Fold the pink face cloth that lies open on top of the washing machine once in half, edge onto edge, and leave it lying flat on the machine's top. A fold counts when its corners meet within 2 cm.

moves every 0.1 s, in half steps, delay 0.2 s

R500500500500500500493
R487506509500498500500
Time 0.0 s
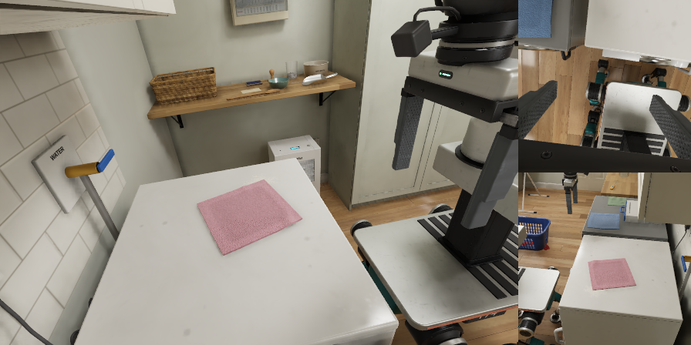C531 R552562327500600500483500599128e616465381

R465516521502496501488
R436530537504494501500
R414542549504490501488
R401550558504488501500
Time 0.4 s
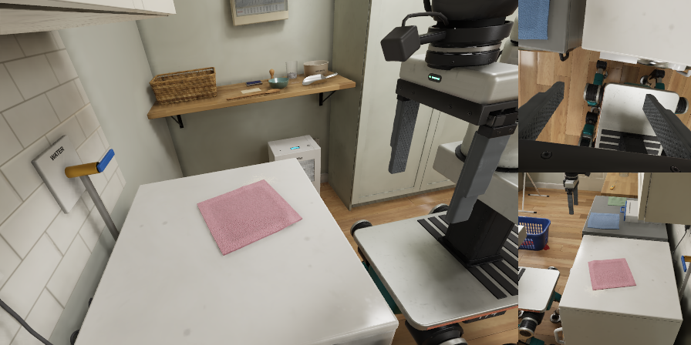C531 R547564330500600501481499598109e613465380

R395554562504488501488
R393556564505488504500
R394558562505486504488
R395560562505486504500
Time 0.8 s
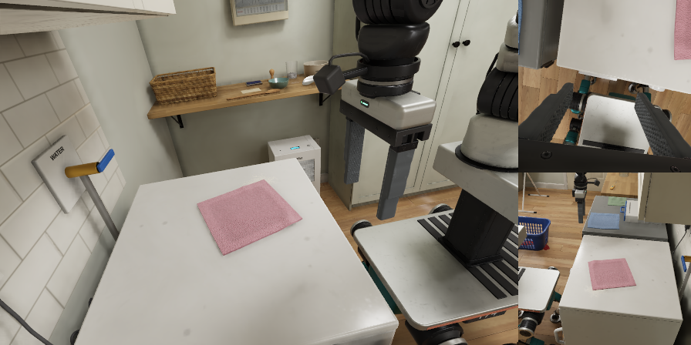C531 R529573340499600503474497597085e602469377

R395562562505488504488
R398564561505488504500
R398566559505488504488
R401570558505486504500
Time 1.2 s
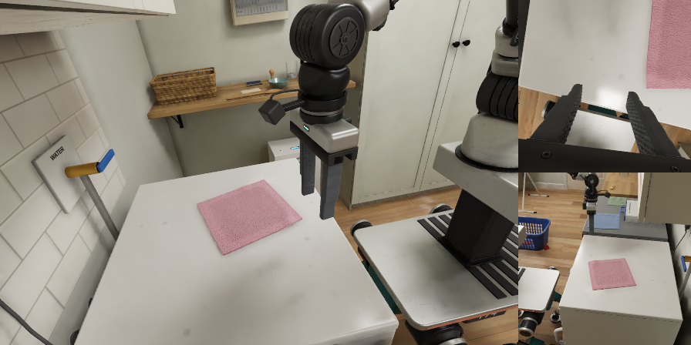C531 R511584351498600506467493594061e588476375

R403574558505486504500
R411574552505488504500
R424572544505490504500
R444562533503492503500
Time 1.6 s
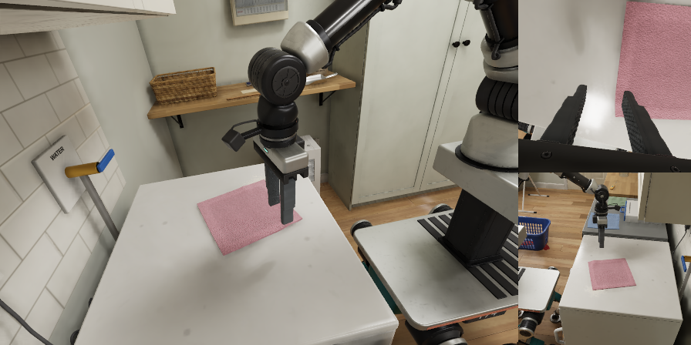C531 R495596361496600509459490591049e574486376

R460552523501494502500
R475536513501496502500
hold
hold
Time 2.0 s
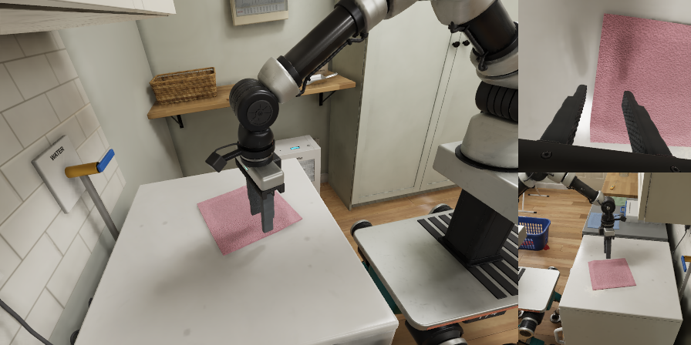C531 R487606366495599510456488589049e566494376

hold
R500504500
R502518501
R502532499
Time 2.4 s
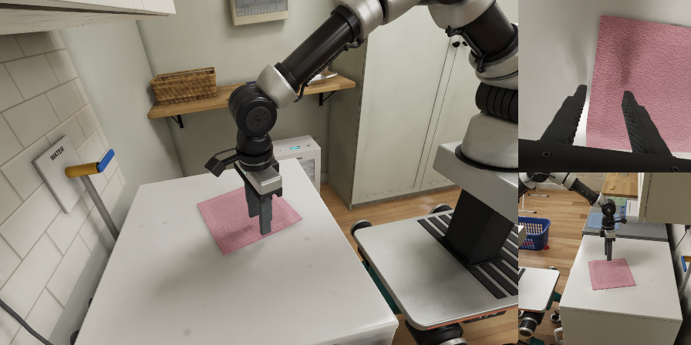C531 R486607366494599511456488589049e566494376

R502538499
R501532498
R500524500
R500516500
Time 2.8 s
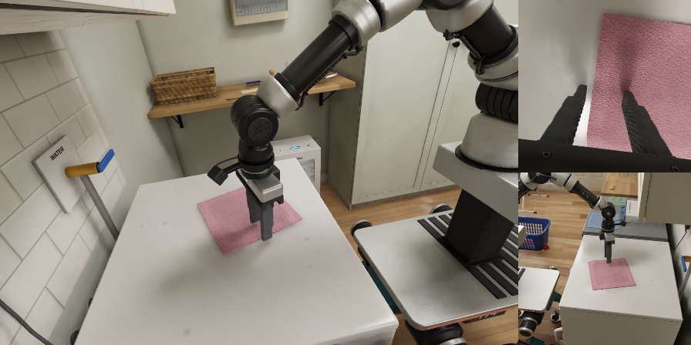C531 R486612366494599511456488589049e564496375

hold
R500504500
hold
hold
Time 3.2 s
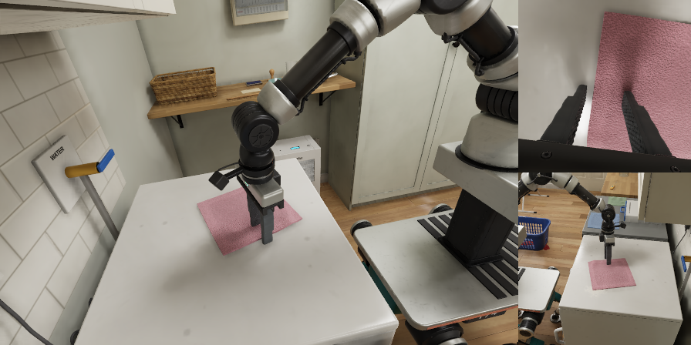C531 R486614366494599511456488589049e564497375

R499504504
R496502507
R495502511
R493500515504500501500
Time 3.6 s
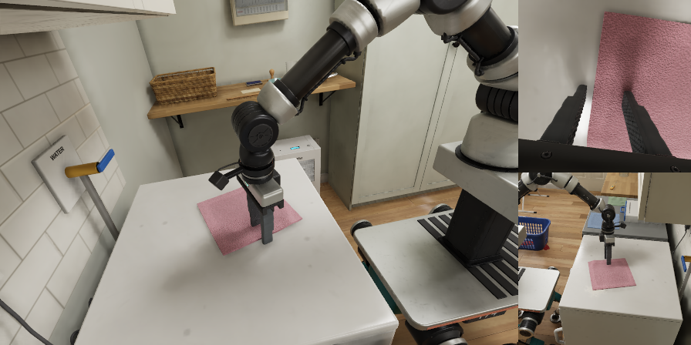C531 R486614366494599510455488589050e563497375

R493494515513500506500
R494488513526500512500
R495482509534500519500
R496478507540500520500
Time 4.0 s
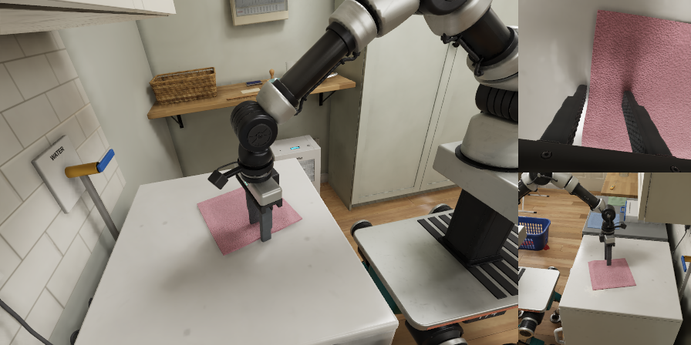C531 R485613369492598516456482588049e564497373

R496476507538500520500
R494476506535500517500
R493480508525500514500
R493484510518500510500
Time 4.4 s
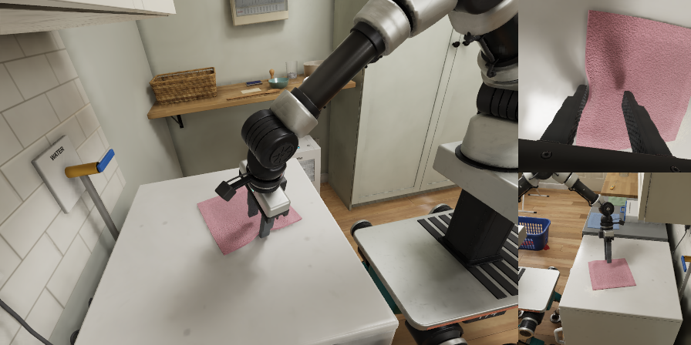C531 R485609370481591537459458581049e570497360

R494490513507500504500
R494498513496500499500
R495508511486500492500
R495518509475500486500
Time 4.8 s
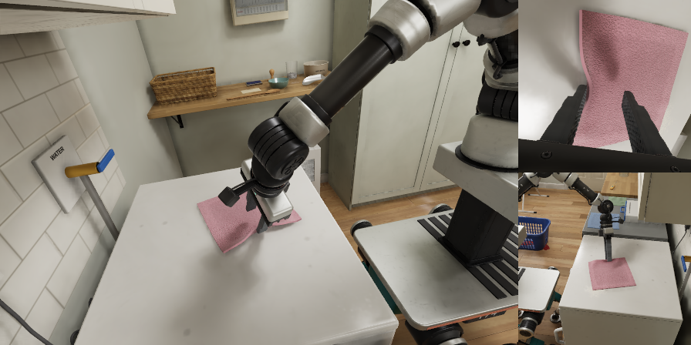C531 R484607372478588543461452578049e571497358

R498526506468500482500
R499528504463500483500
R500522500467500484500
R499514498472500487478
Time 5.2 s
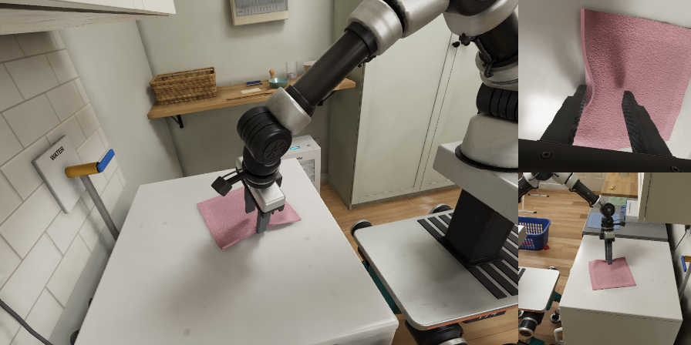C531 R483611373486595528457469585049e566497368

R505508489478500489500
R510506482483500493464
R512504474487500494500
R511502476489500495500
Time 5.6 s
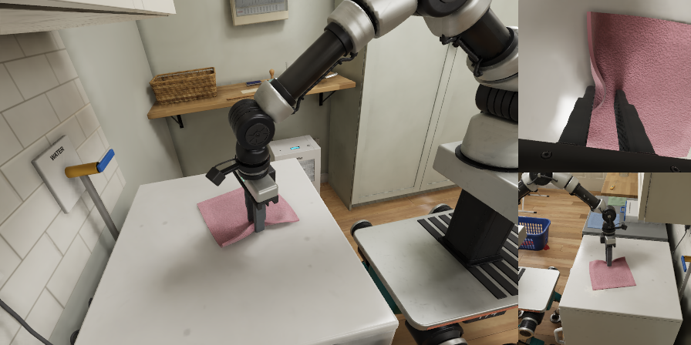C531 R484613372493599514456485588006e563498376

R507498483489500495500
R502490499489500495500
R497480510489500495500
R492472514489500495500
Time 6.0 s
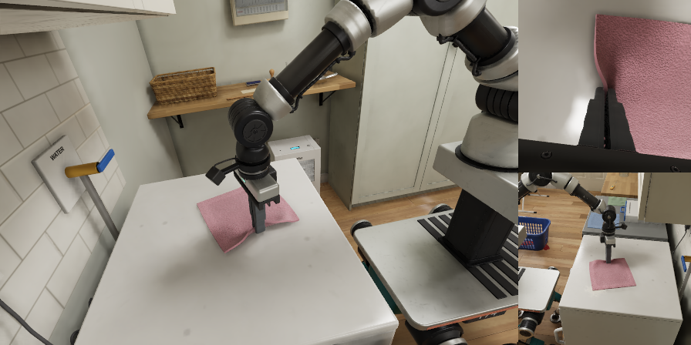C531 R485613369496600508455491589003e562498378

R492476514
hold
hold
hold
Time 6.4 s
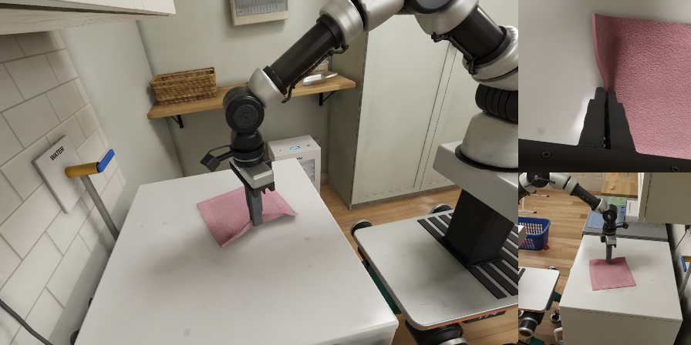C531 R484609371498600503455496589003e562497382

hold
R496488507493500496500
R492478519485500493500
R484472531484500491500
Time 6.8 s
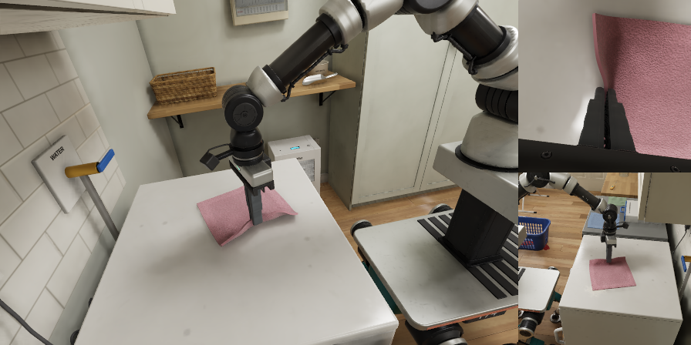C531 R484608371499600502455497589003e562497383

R481474540486500492500
R475478547491500495500
R472484558
R468488565
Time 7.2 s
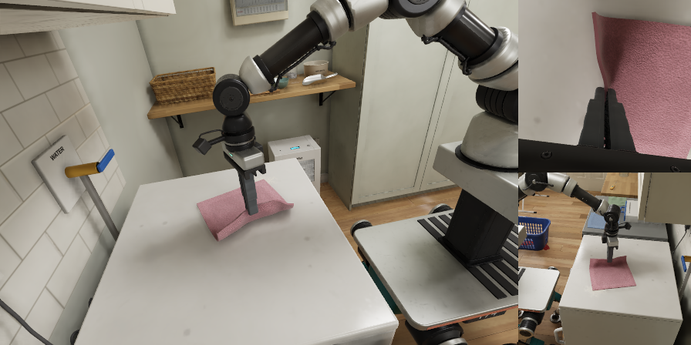C531 R481604377503600494455506589003e560499390

R465494569
R464500571
R464504571
R465508569
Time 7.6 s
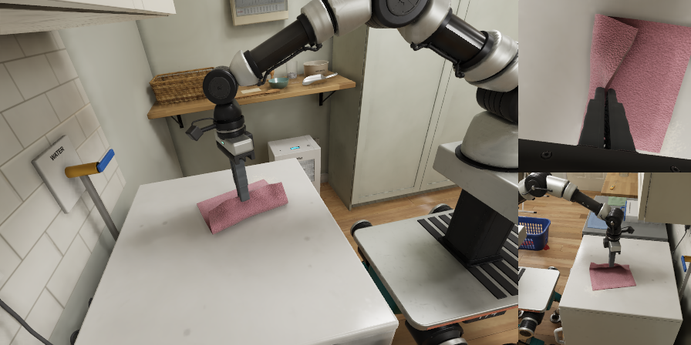C531 R475602389503600494455507589003e556504396

R466512565
R470516558
R474520551
R479522542504500501500
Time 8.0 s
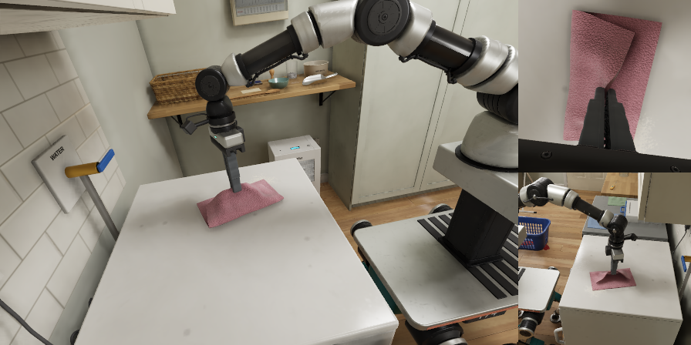C531 R469604400503600494455507589003e552512401

R484522533507500504500
R489524524
R491524516
R494522513
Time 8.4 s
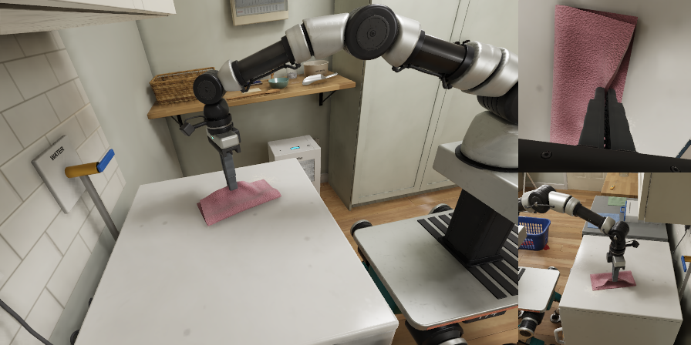C531 R466608407502600496455504589003e550516403

R495516509
R496508505
hold
hold
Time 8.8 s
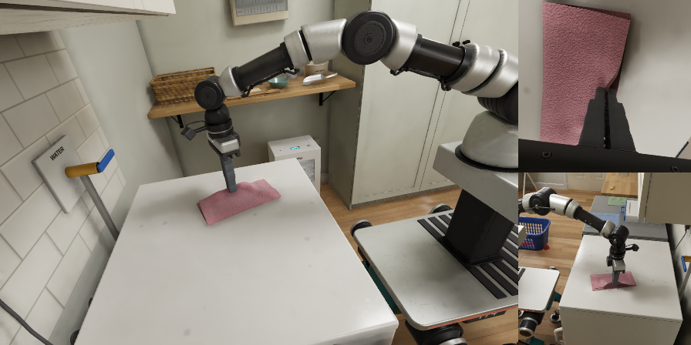C531 R465611409501600497455503589003e549519403

hold
R496496507500500500513
R493492515500500500527
R489484524
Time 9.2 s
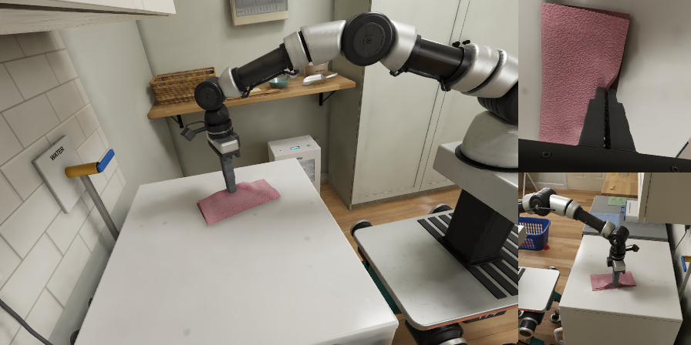C531 R465611409501600497455503589015e549519403

R488476526500500500510
R486460525506500502500
R492444520509500505520
R511432512
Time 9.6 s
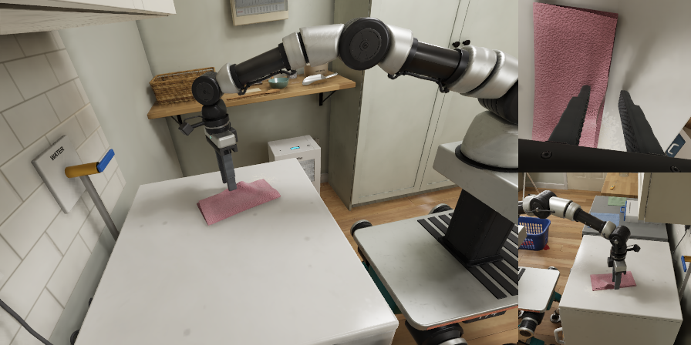C531 R463607413501600498455503589040e548521405

R532426504506500502521
R555432498502500501500
R567442493500500500510
R565458493
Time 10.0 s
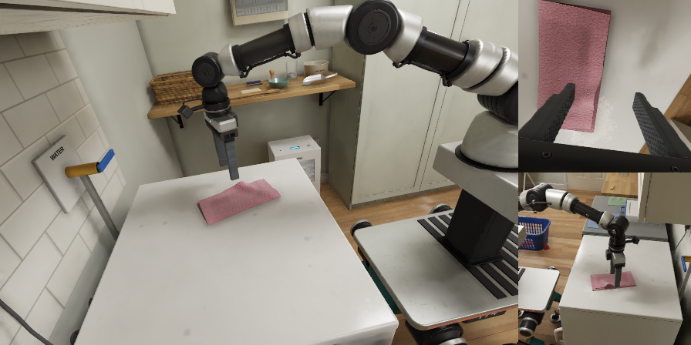C531 R467595414499600501455498589081e554509404

R552472493
R533486495
hold
hold
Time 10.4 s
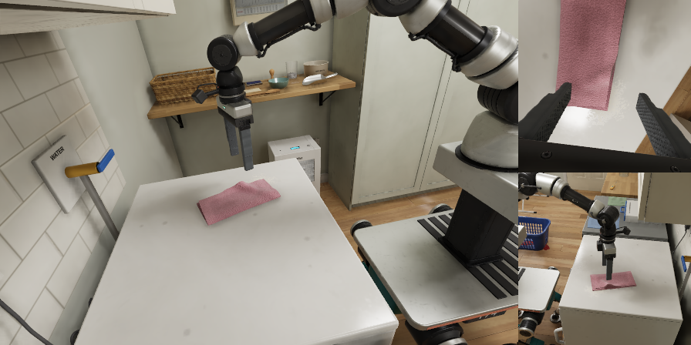C531 R476589413499600501455499589090e562497403

hold
hold
R492522498499500498464
R485546493498500499460
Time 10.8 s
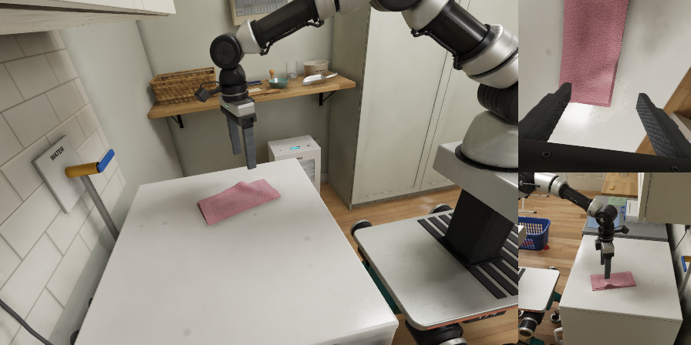C531 R477589413499600501455499589090e562496403

R480568492498500499460
R480572490500500500460
R483564493500500500460
R487554494500500500479
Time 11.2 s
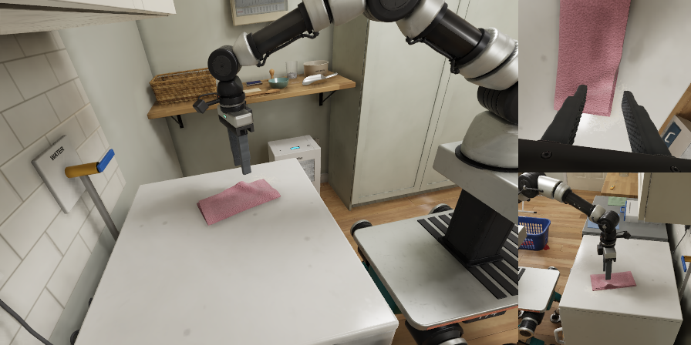C531 R474599412500600500455500589028e558502403

R494544498
R500538500
R506534502
R507530504
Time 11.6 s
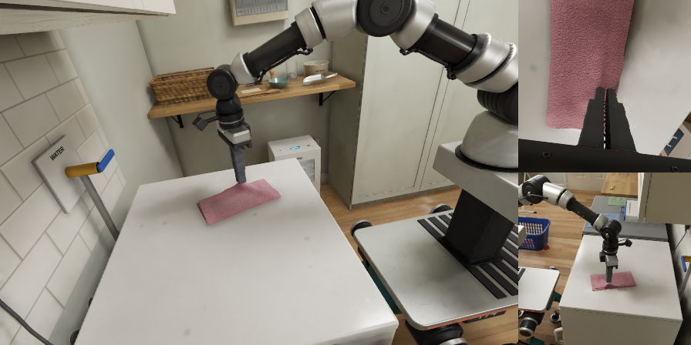C531 R473607411500600500455500589003e555507403

R507522504
R505518504
hold
R502502501
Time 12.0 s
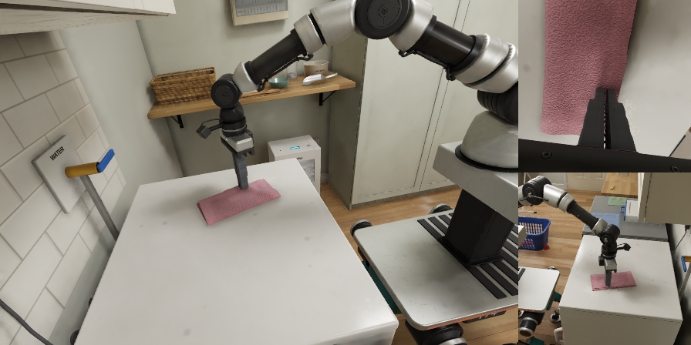C531 R474612412500600500455500589003e555507403

R500482500
R502462501500500500540
R517444499500500500540
R537434496500500500540
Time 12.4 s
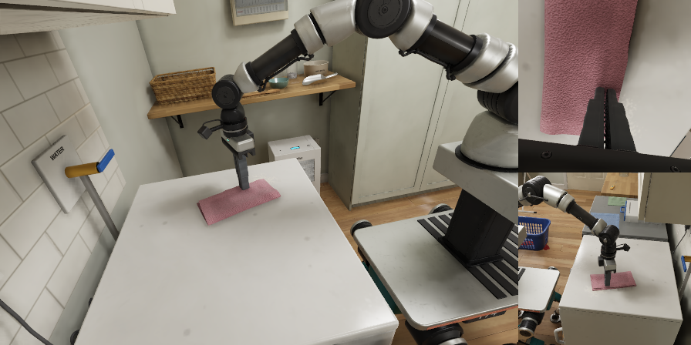C531 R474610412500600500455500589009e556506403

R556434494500500500540
R567442493500500500540
R564458494501500498521
R552472495
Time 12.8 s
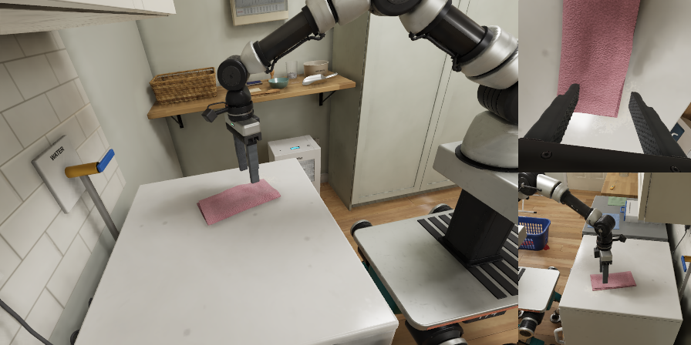C531 R482599411499600500455500589087e564495403

R532486497
hold
hold
hold
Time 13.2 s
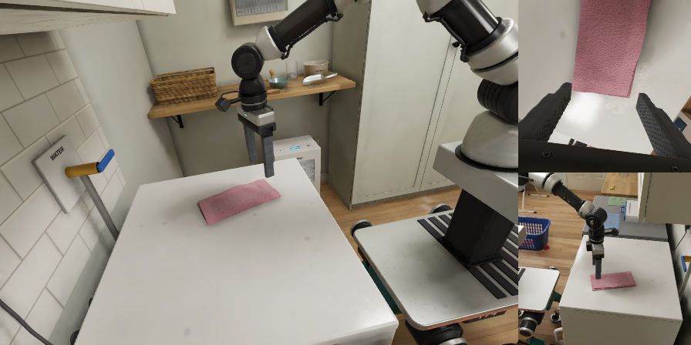C531 R489595410500600500455500589090e569489402

R500500500
hold
hold
hold
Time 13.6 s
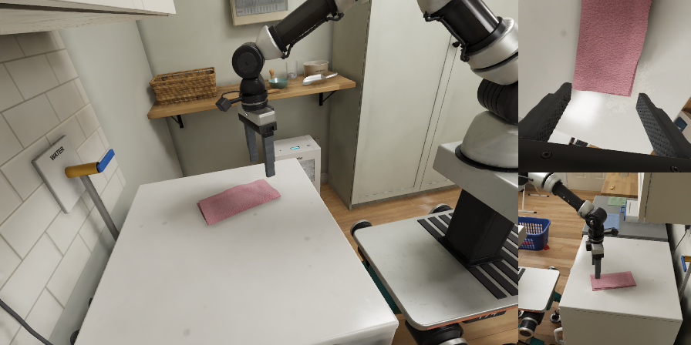C531 R489595410500600500455500589090e569489402

hold
hold
hold
hold
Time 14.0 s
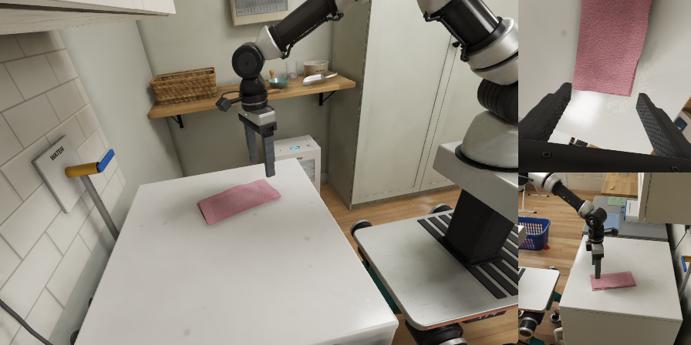C531 R489595410500600500455500589090e569489402

hold
hold
hold
hold
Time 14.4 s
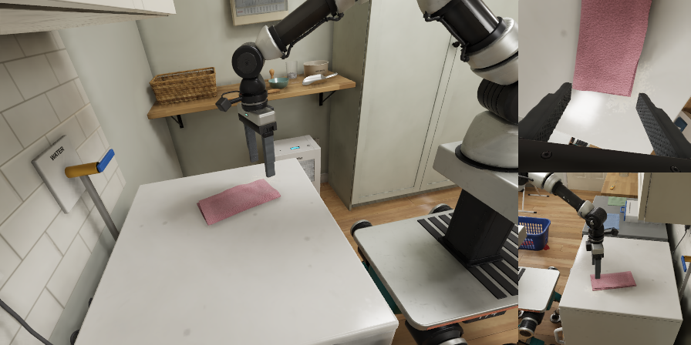C531 R489595410500600500455500589090e569489402

hold
hold
hold
hold
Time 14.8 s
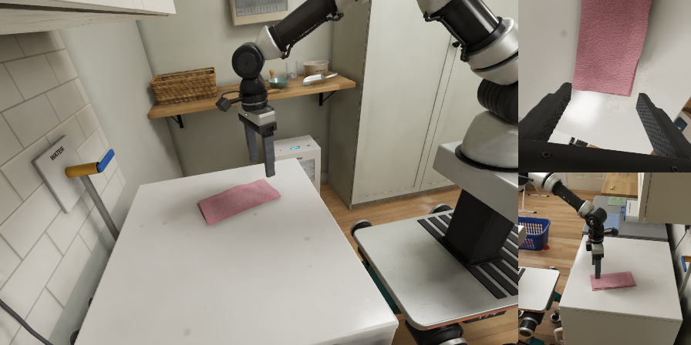C531 R489595410500600500455500589090e569489402

done
